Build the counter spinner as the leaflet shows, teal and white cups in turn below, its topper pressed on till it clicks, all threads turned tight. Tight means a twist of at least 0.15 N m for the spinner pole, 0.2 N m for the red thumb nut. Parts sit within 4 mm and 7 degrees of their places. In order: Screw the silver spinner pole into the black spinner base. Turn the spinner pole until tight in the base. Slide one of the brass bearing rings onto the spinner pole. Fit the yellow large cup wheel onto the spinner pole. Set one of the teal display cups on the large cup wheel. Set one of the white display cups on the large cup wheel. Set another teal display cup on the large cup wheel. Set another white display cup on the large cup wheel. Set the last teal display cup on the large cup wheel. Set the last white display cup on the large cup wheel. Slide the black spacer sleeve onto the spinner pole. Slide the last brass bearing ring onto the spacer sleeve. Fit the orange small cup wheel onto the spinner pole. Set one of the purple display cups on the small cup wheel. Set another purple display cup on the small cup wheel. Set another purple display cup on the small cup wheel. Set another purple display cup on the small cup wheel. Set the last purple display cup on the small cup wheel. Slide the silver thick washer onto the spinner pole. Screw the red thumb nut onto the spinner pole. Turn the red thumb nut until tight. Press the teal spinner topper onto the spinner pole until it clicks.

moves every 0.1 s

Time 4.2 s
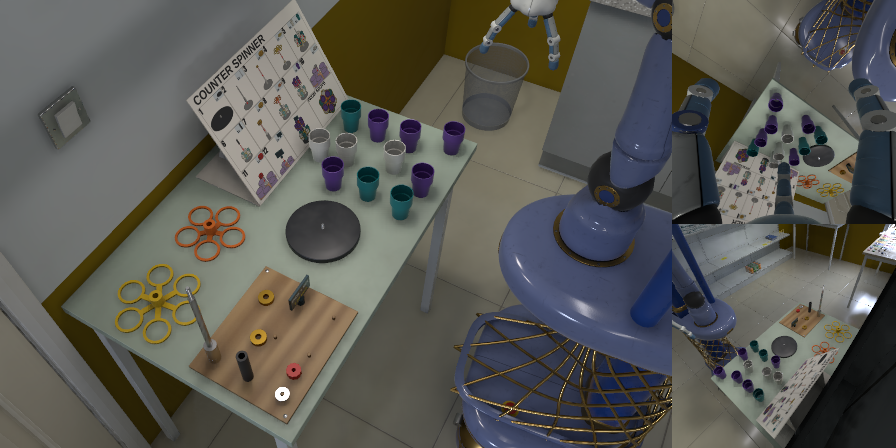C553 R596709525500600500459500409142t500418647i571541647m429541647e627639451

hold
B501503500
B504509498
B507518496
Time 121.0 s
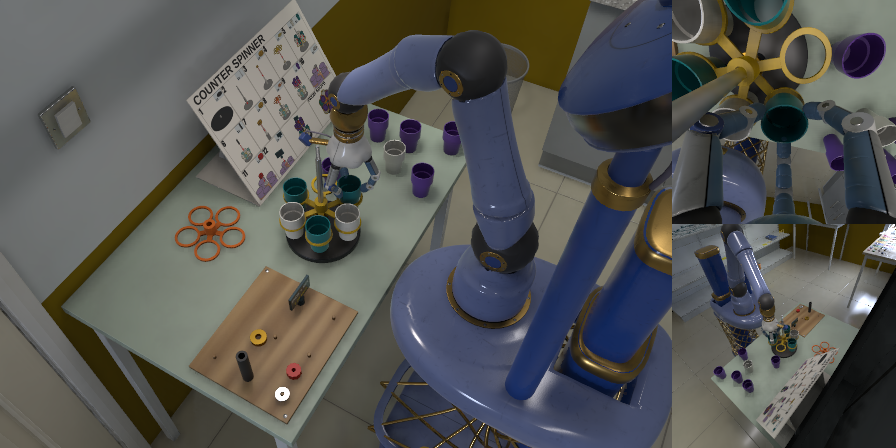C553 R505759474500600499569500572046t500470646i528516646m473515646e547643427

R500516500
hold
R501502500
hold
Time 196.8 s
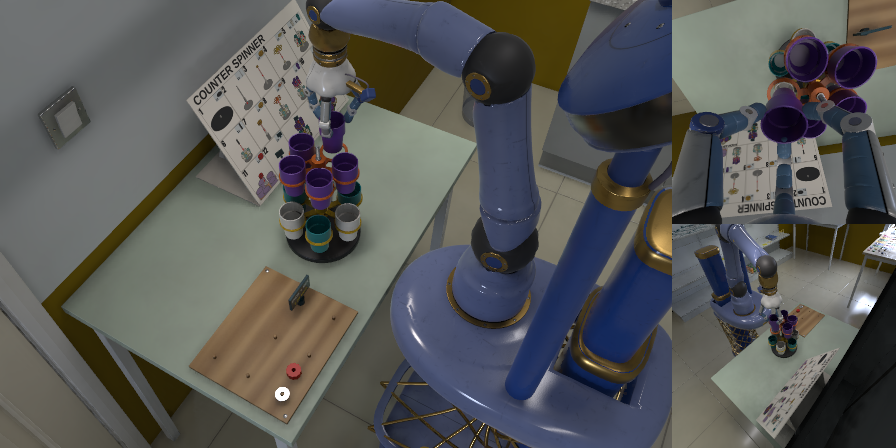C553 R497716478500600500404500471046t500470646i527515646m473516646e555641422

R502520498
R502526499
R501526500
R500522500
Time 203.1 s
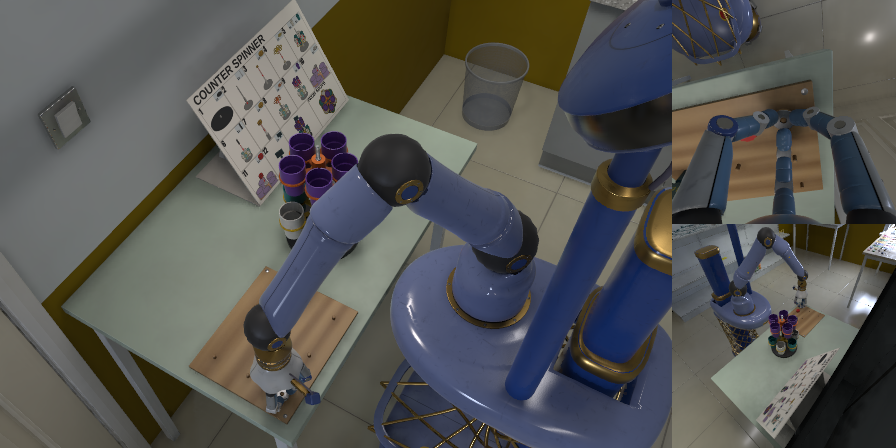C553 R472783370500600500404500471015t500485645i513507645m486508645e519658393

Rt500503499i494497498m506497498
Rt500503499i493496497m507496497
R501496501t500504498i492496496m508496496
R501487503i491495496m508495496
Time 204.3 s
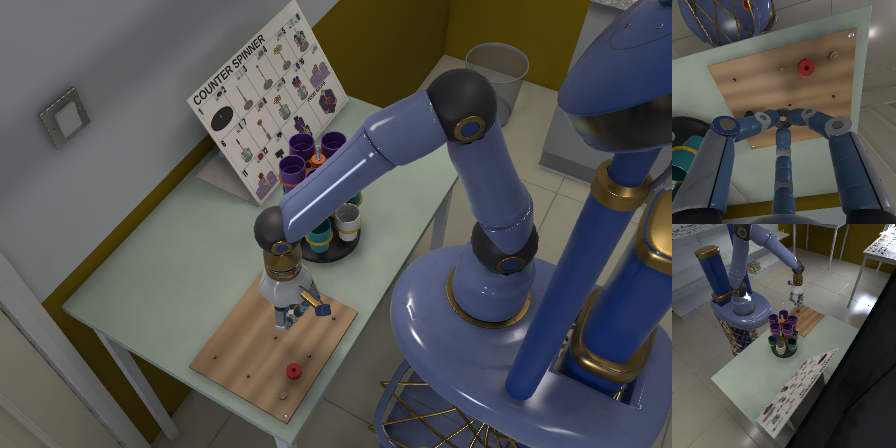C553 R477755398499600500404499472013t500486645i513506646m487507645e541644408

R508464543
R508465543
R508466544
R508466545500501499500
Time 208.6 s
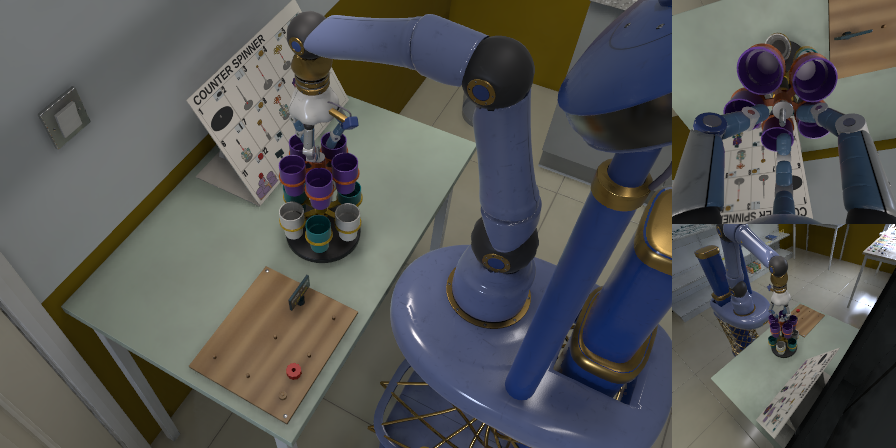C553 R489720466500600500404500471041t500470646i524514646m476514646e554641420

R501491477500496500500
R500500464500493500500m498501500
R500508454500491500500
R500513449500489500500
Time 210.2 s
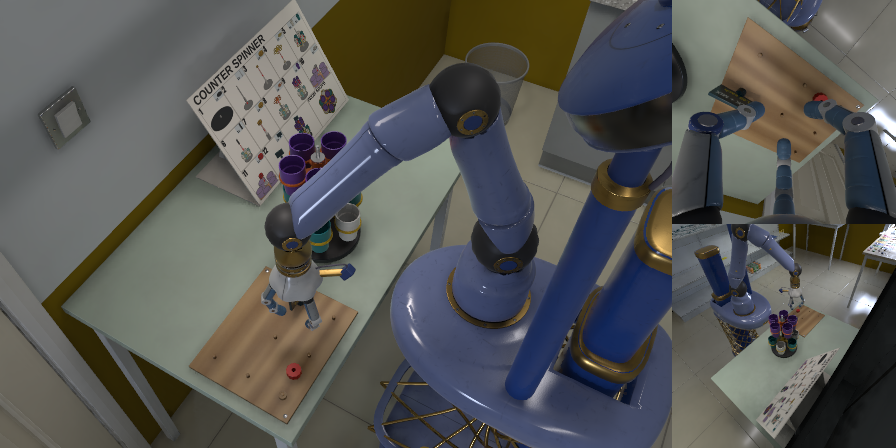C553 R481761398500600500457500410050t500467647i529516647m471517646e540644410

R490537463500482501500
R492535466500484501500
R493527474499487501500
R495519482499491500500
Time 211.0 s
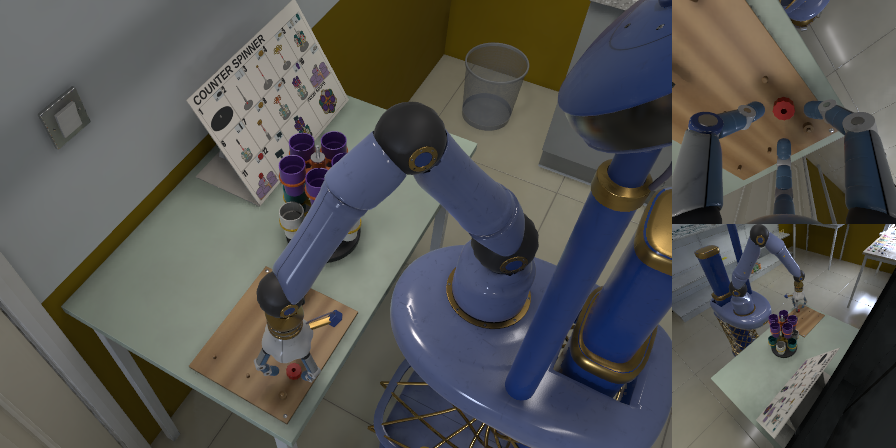C553 R477778381500600500484500401050t500467647i529516647m471517646e525653402

R500506500t500503500i497499500m502499500
R500513501t500506500i495498500m504498500
R500516501
R501514500t500506500i496497500m504498500
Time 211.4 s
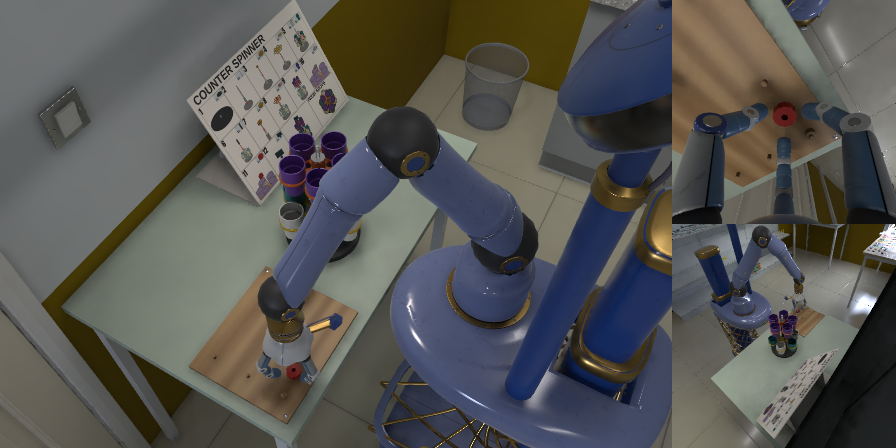C553 R477782381500600500483500401042t500472647i525515647m474515646e522655402

R501508500t500506500i496497500m504498500
Rt500505500i496497500m504498500
Rt500506500i495497500m504498500
Rt500505500i495497500m504497500
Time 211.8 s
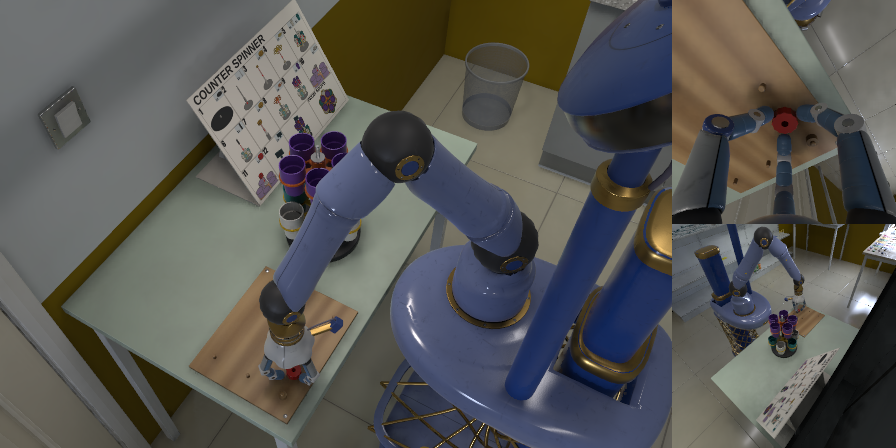C553 R477784382500600500483500401031t500479647i521512647m478513646e520655401

Rt500505500i495497500m504497500
R500500500i498499500m504497500
Rt500505498i494497497m505497498
R500499500t500510495i488493493m512494494
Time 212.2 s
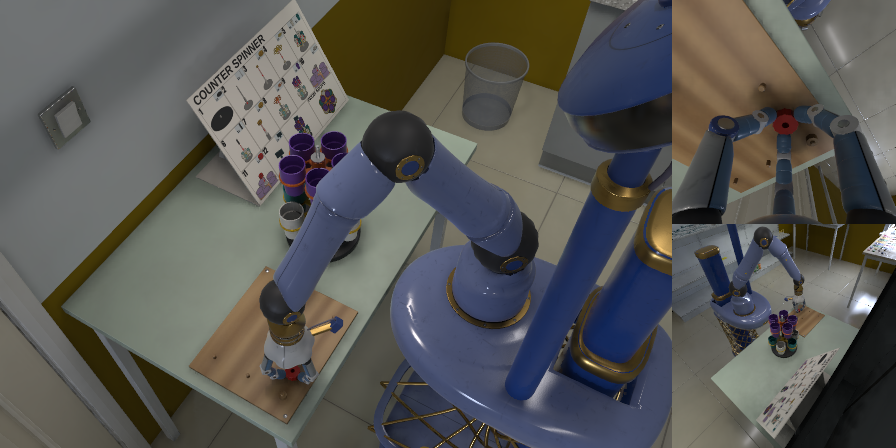C553 R477784381500600500483500401026t500482647i518510647m480512647e521655401

R500489503500499500500t500514493i483490490m517491491
R501478508500498500500i484491491
R503468520500496499500t500512494
R503463530500493499500i484492492
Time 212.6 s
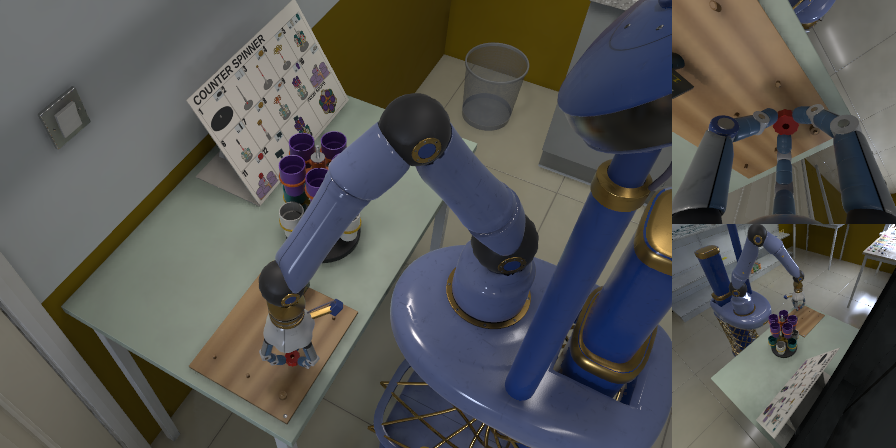C553 R477774387500600500488500401024t500483646i518510646m481512646e526651405

R504460537500491500500
R504459539500491500500
R504458540500491499500
R504458540500491499500
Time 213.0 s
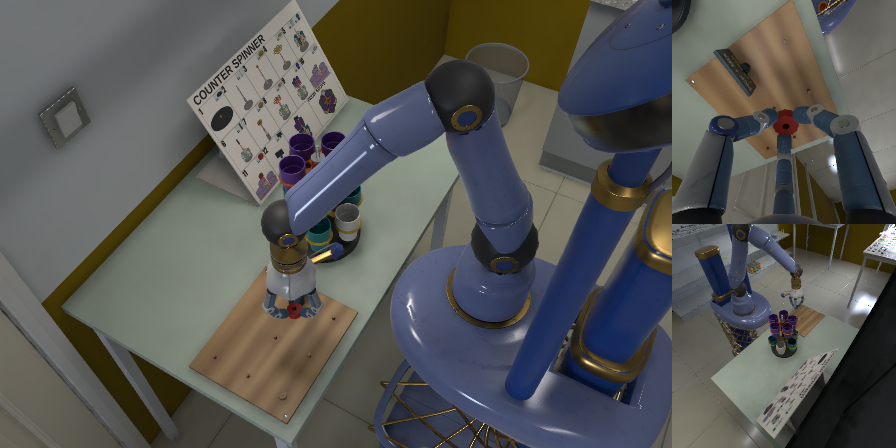C553 R479757403499600499501499400024t500484646i518510646m481512646e541644413

R505459539501490499500
R505459539501490500500
R505459540501491499500
R505460542501491499500
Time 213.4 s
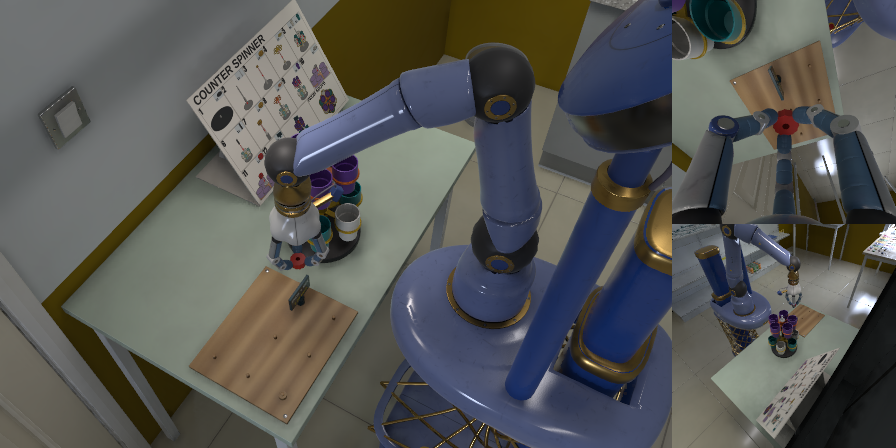C553 R481740419499600500514500401024t500484646i518510646m481512646e553640414

R506462542500490499500
R507463543500490499500
R507465545501490500500
R507468547501490500500t500511495i484493492m516490491
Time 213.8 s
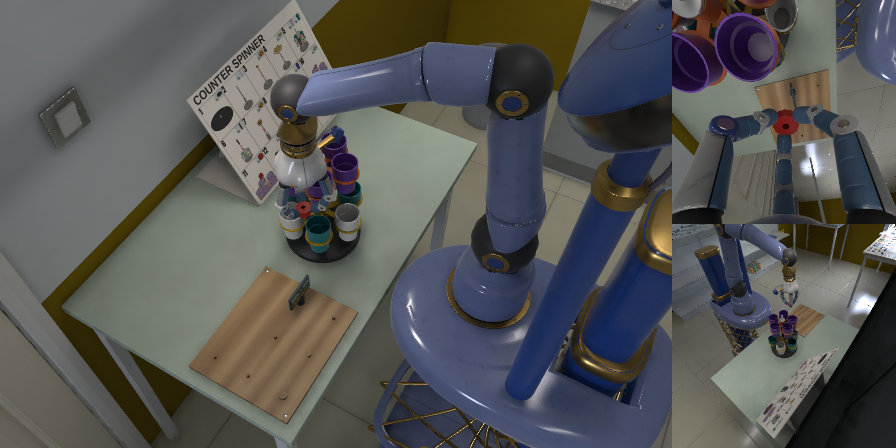C553 R484725437499600499529500404024t500484646i518510646m481512646e559639415

R508471549501491499500
R509475550501491499500
R510478549501491499500
R510481546500491500500
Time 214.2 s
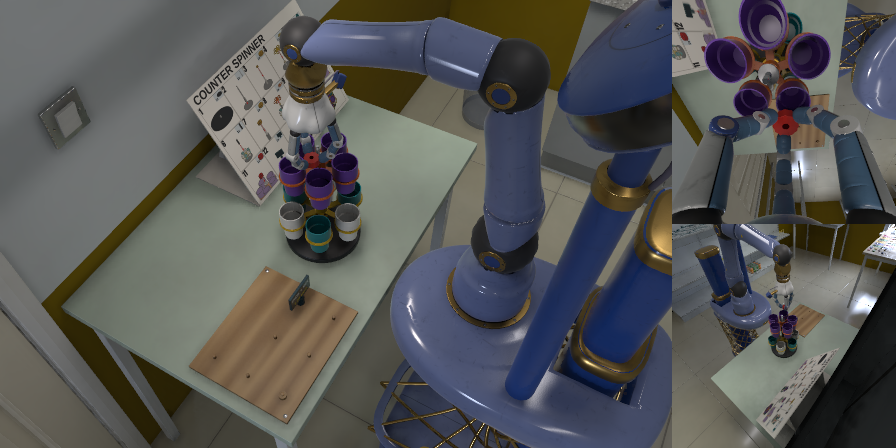C553 R488714458500600499541500409024t500483646i517510646m480511646e559640418

R508487537500493500500
R505491527501495500500
R503495513
R501498504
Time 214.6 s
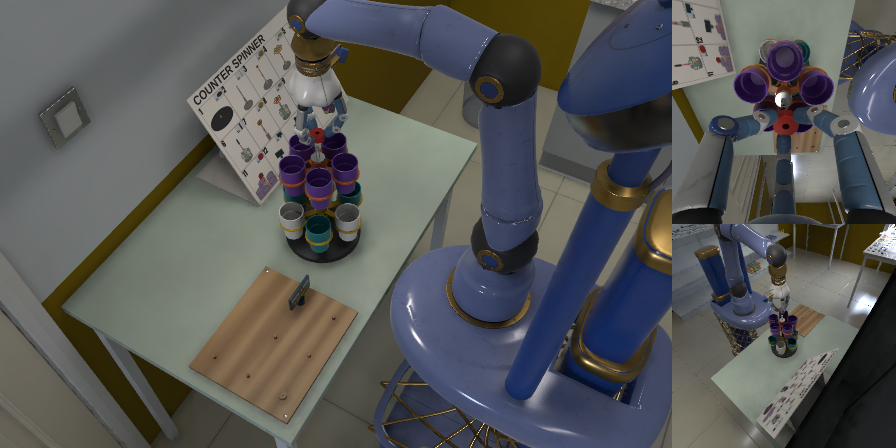C553 R490711467500600499547500412024t500483646i517510646m480511646e557640421

R500500500
Rm517491491
hold
hold
R499505502
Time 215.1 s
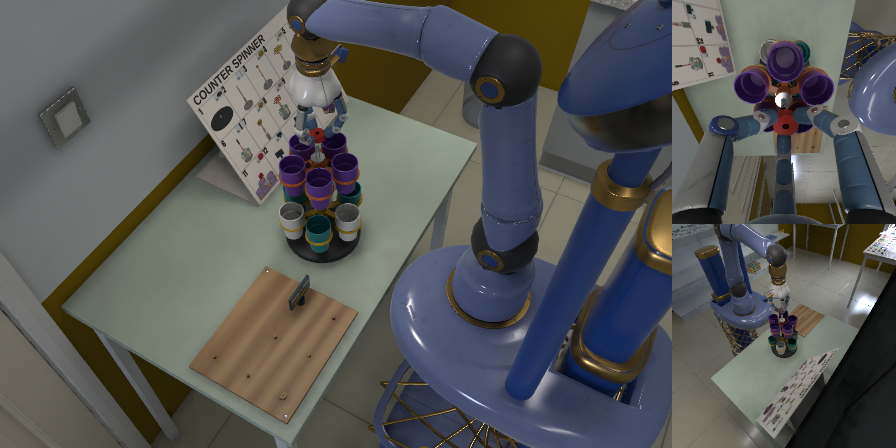C553 R490711467500600500547500412024t500484646i517510646m480511646e557640421

R499511503
R499513502
R500512500
R500509500
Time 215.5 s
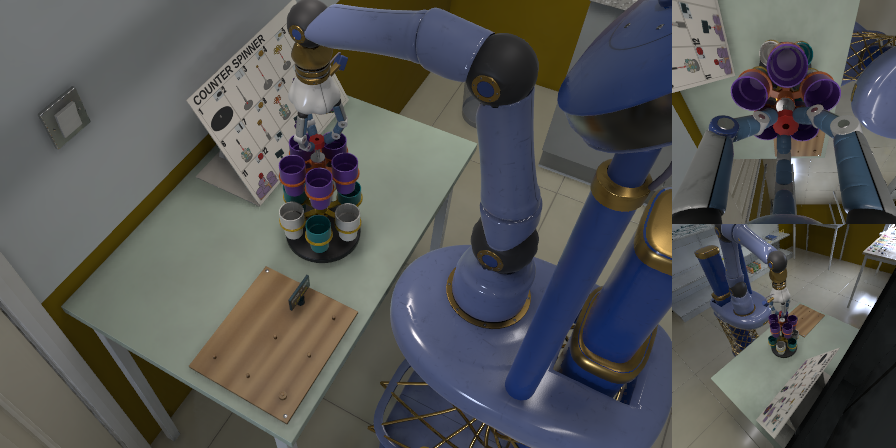C553 R490717468500600500547500412024t500484646i517510646m480511646e556641421

R500507500
hold
Rt500509496i486494494m515493493
Rt500507497i489496496m513495495
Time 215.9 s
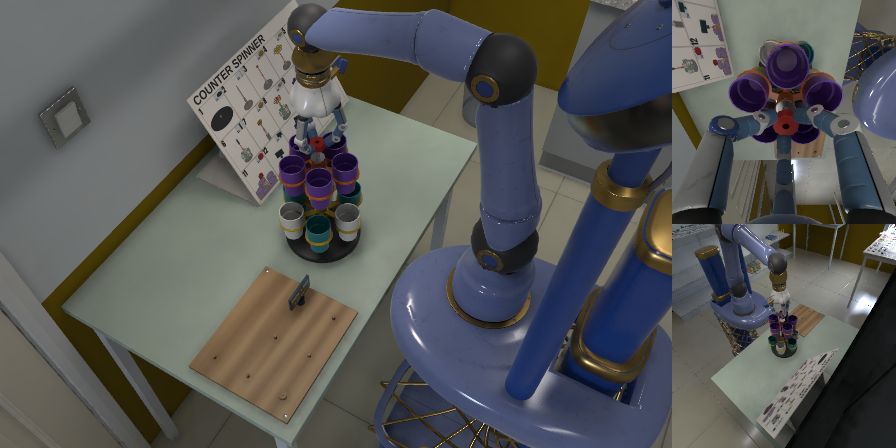C553 R490718468500600500547500412024t500483646i517510646m481512646e555641422

Rm513495494
Ri488496495m513494494
R500501500
hold
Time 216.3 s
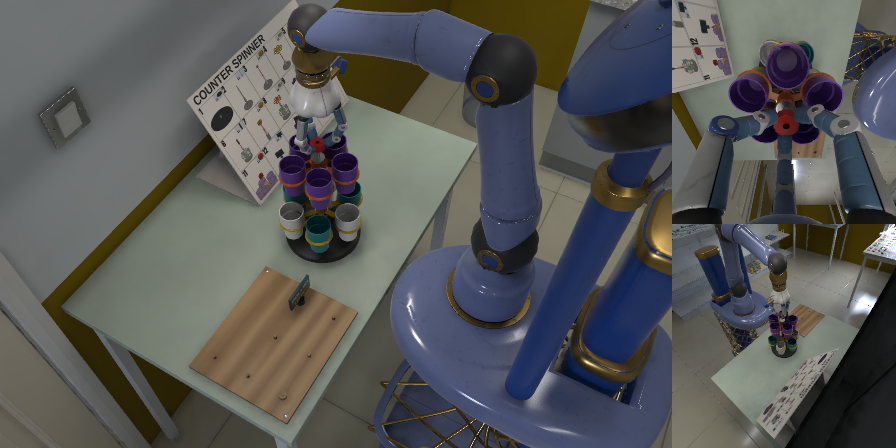C553 R490718468500600500547500412024t500483646i518511647m481512646e555641422

hold
hold
R500507500
R500514500
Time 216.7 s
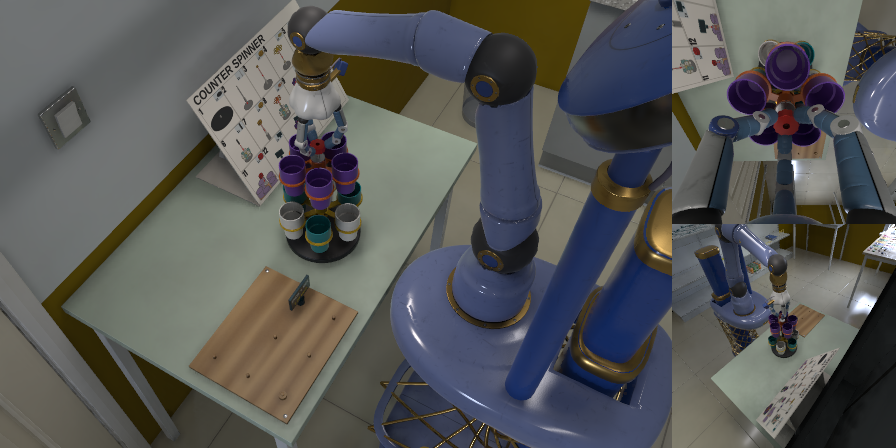C553 R490720468500600500547500412024t500483646i518511647m481512646e555641422

R500514501
R500509500
R500504500
hold
Ri487495494m513493493
Rt500508496i485494493m515492492
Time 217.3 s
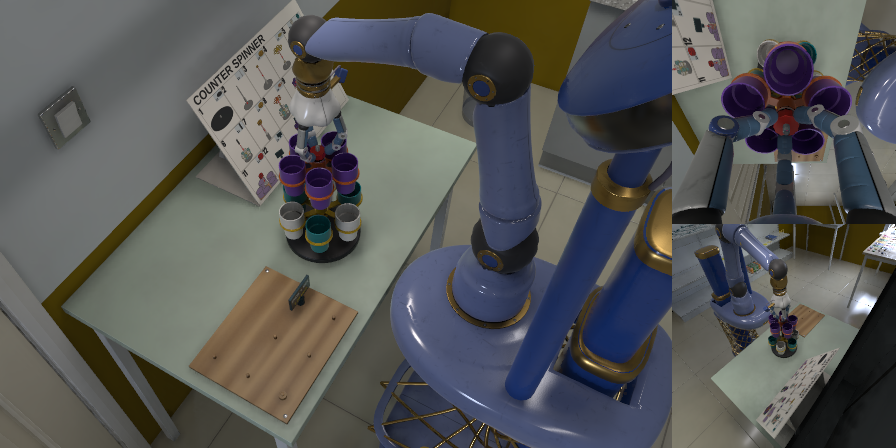C553 R490723468500600500547500412024t500483646i518511646m481512646e554641422

R501501500500504500500t500510495i483493492m518490491
R501501500500524500500t500506497i488496495m513493494
R502500500500547500500t500507497i487496495m514493494
R502500500500560500500t500508497i486495494m515492493
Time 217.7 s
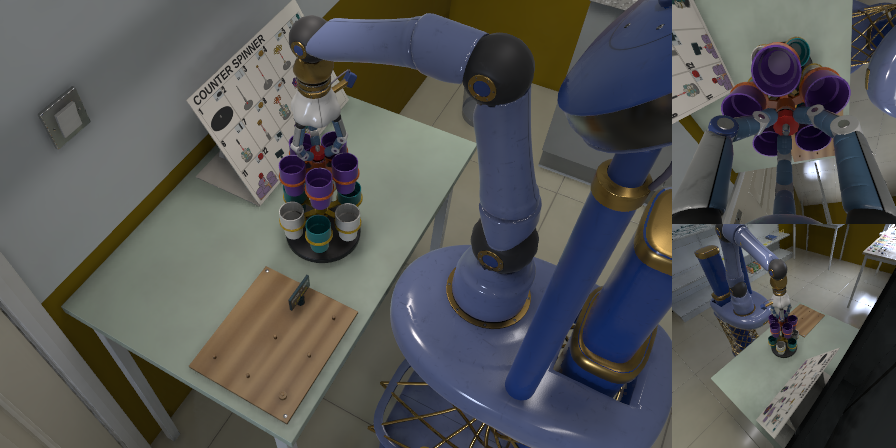C553 R490723468500600500515500401024t500483646i518510646m481512646e555641422

R502501500499563500500t500510496i484494493m517491492
R501501499499562500500t500510495i483493492m518491491
R501501499500562500500
R501500499500562500500
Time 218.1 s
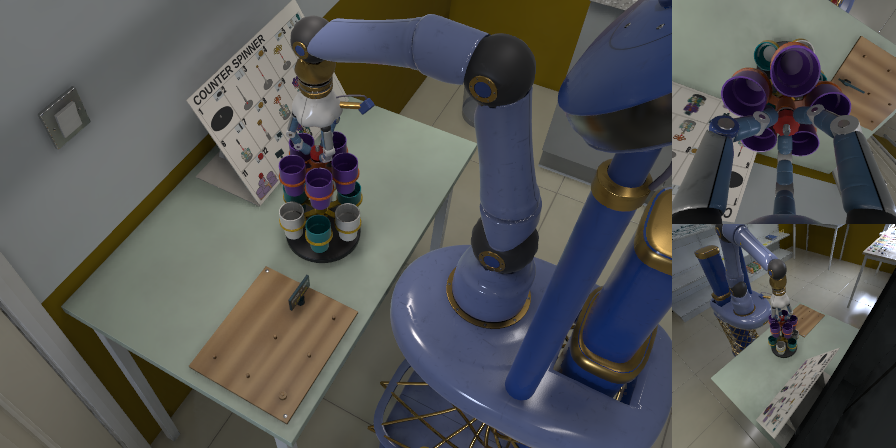C553 R491724467500600500432500427024t500484646i518510646m481513646e555641421

R501500499500562500500
R500501499499562500500
R500501499499562500500
R499500499500562500500
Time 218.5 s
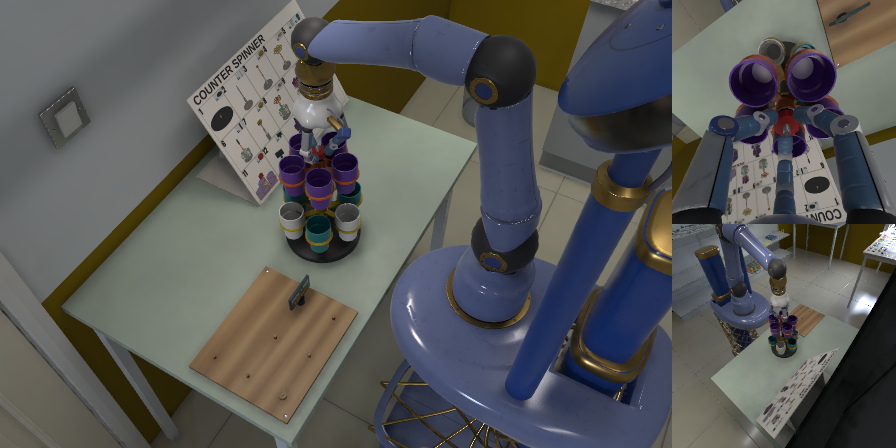C553 R491724466500600499400500507024t500484646i518510646m481513646e555641421

R499500499500562500500i482495492m516489492
R499501499500562500500
R499501500500561500500
R499500500500561500500
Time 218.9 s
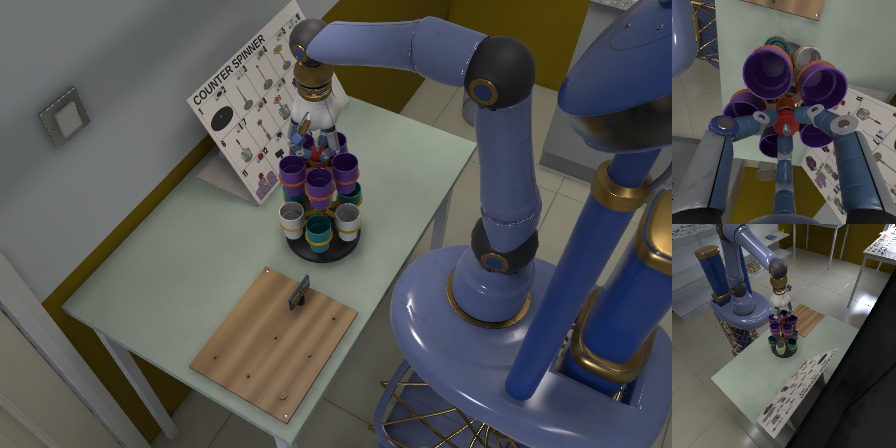C553 R490724466500600500443500582024t500484646i518510646m481512646e555641420

R499500501499562500500
R499501501499562500500
R499501501500562500500
R499500502500562500500
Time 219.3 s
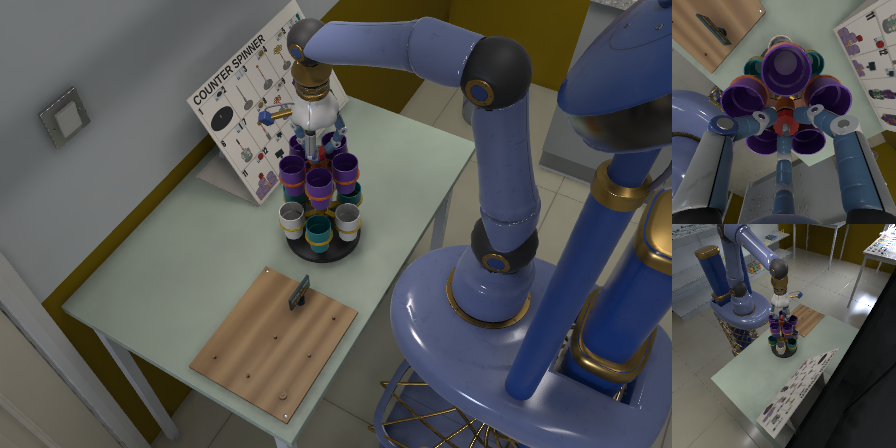C553 R489724466500600500529500596024t500483646i518510646m481511646e553641420

R500500502500562500500
R500501502500562500500
R500501502500562500500
R500500502500562500500m517492492
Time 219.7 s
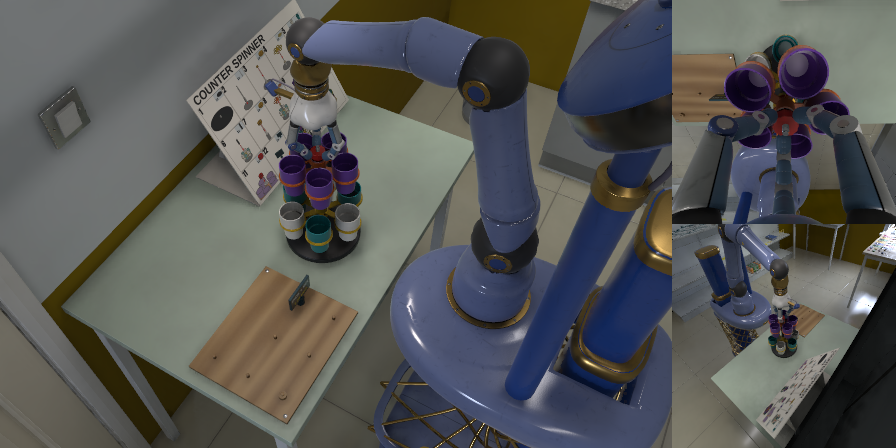C553 R489724467500600500593500537024t500483646i517510646m480511646e553641420

R501500502500558500500
R501501501500537500500
R501501500500514500500
R500500500
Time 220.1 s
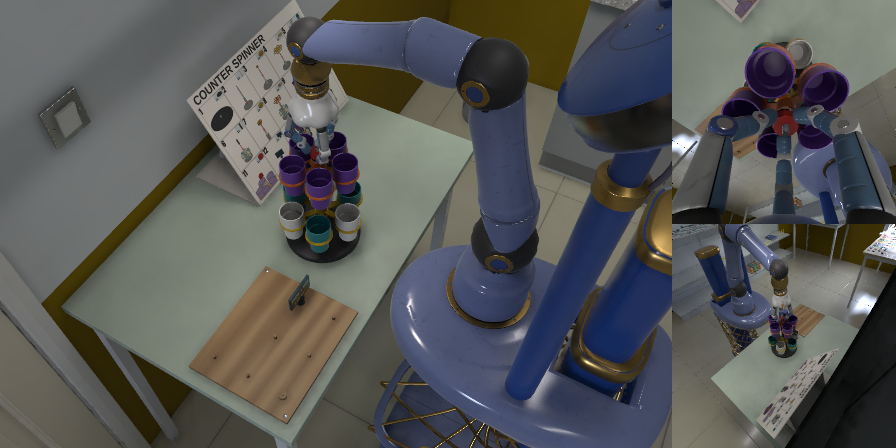C553 R489724467500600500599500483024t500483646i517510646m480511646e552641420

R500500500500500500500
Rt500508497i487496494m513494494
R502499499t500503499i495499498m505498498
R502498498t500499500i501500500m499500500
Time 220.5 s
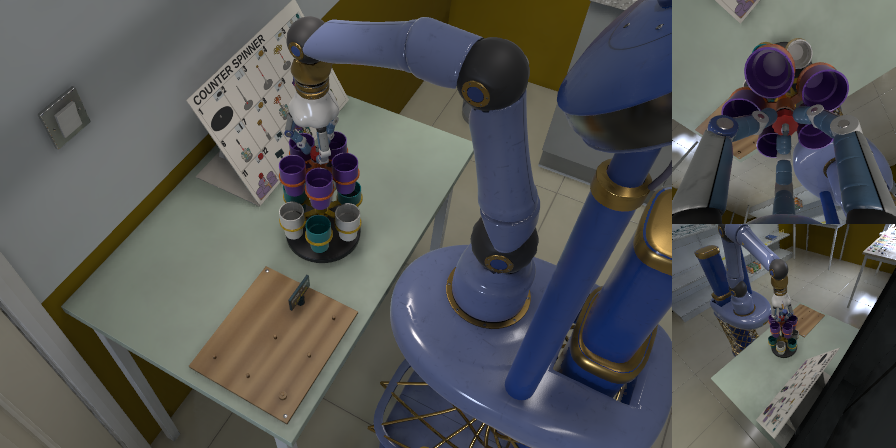C553 R489724467500600500599500483025t500482646i518510646m480511646e552641420

R502498498t500499500i501501500m499501500
R502498499500496500500t500499499i501501500m498501500
R501499499500475500500t500499499i501502500m498502500
R500500499500452500500t500498499i502502500m497502500
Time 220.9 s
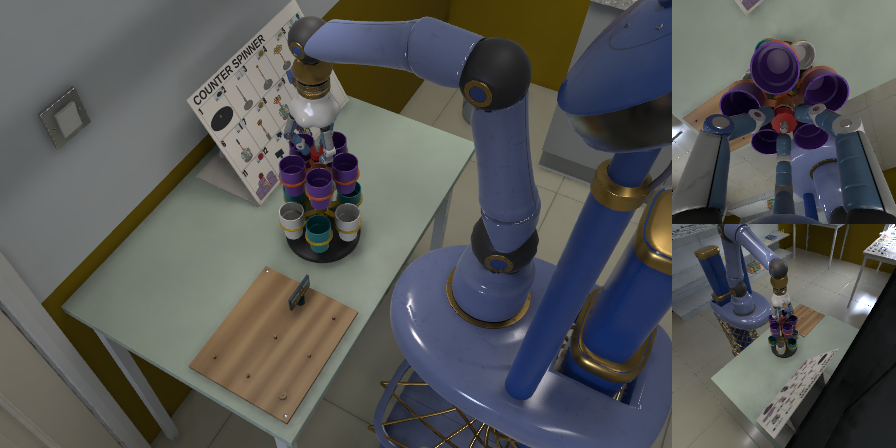C553 R490723467500600500600500506031t500479646i520512647m478513646e553641420

R500500500500441500500m499501500
R500500500500439500500m501499500
R500500500500438500500
R500500500500438500500t500498500i501500500m501499500
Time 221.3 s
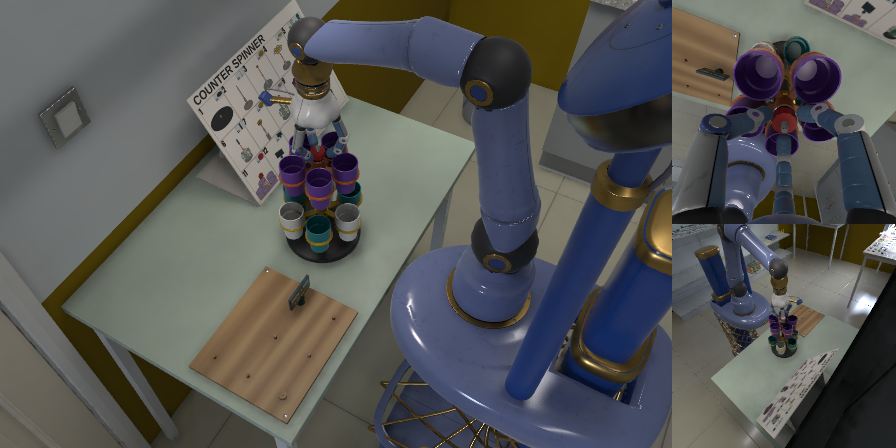C553 R490723467500600500558500582032t500477646i521513647m478512646e553641420

R500500500500438500500t500497500
R500500500500438500500m500501501
R500500500500438500500t500498501
R500499500500438500500
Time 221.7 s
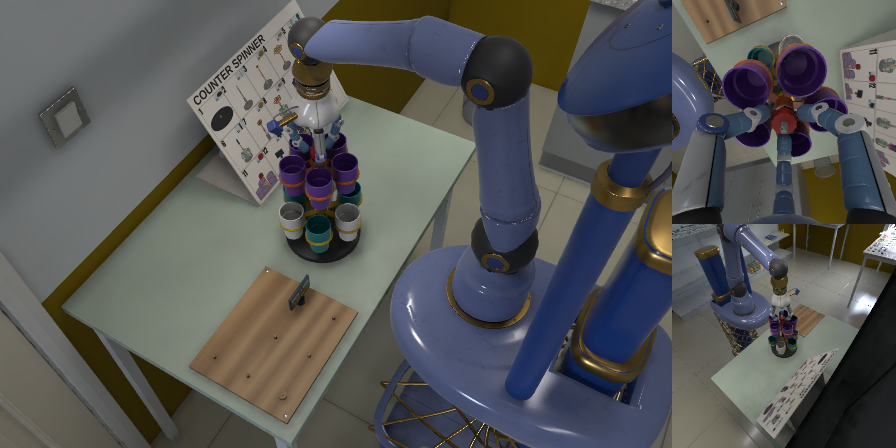C553 R490723467500600500472500596035t500474646i522513647m478513647e554641421

R500499501500439500500
R500500501500439500500m499500500
R500500500500438500500
R500500500500438500500
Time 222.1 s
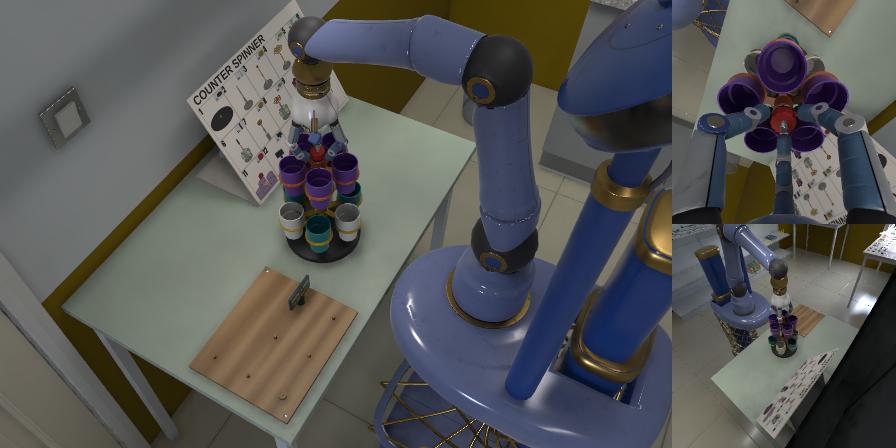C553 R490723467500600499408500538036t500474647i522513647m477513647e554641421

R500500500501438500500
R500500500501439500500
R500500500500438500500
R500500500500438500500
